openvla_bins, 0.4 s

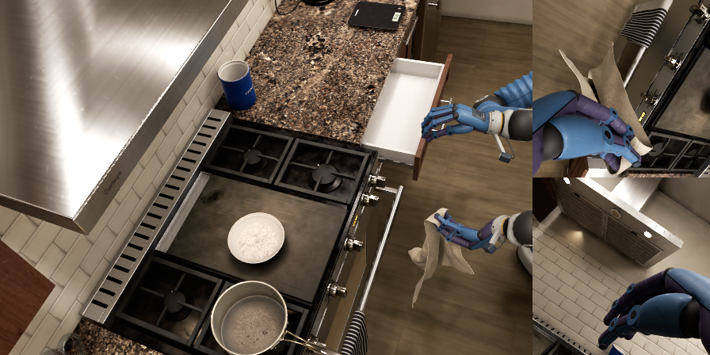R 444 -114 1358, -72 34 60, -65 -61 -45, 8, tips 15 30 144, 23 53 142, 6 54 142, -11 54 138. L 446 108 1279, -73 -39 56, -20 -67 -72, 0, tips 14 -37 143, 24 -47 143, 7 -48 142, -10 -42 138. Camera 2310, -17 -59 -79

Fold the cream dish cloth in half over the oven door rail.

146 105 151 105 99 133 74 128 117 128 128 139 128 128 138 128 128 139 128 118 103 104 126 131 126 0 128 128 128 128 128 128 128 128 128 128 128 128
